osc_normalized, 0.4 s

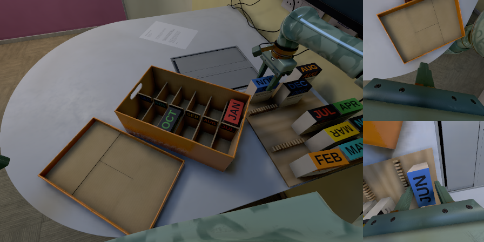R 549 -416 103, 0 0 -100, 100 8 0, 56. L 339 325 224, -8 -24 -97, -95 -27 14, 0. Base. Head -11 57. Camera 162 -14 543, 53 -11 -84, -20 -98 0

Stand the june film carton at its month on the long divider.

[-0.004, 0.003, 0.001, -0.002, -0.005, 0.007, -0.02, 0.000, 0.000, 0.000, 0.000, 0.000, 0.000, 1.00, 0.000, 0.000, 0.000, 0.000, 0.000]
